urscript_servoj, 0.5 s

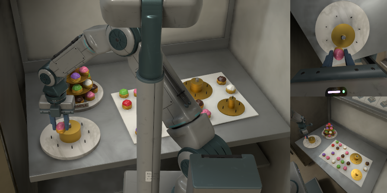R joints -46 40 13 94 -11 47 64, 375 450 99, 0 0 -100, -1 -100 0, 32. Torso joints 538. Camera -719 163 1068, 79 0 -61, 0 -100 1
servoj([-0.8026, 0.6976, 0.2238, 1.6490, -0.1997, 0.8202, 1.1187])
rq_move(181)
set_torso([0.538])

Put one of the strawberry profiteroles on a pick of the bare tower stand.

servoj([-0.8390, 0.7235, 0.2211, 1.6175, -0.2009, 0.8224, 1.1495])
rq_move(186)
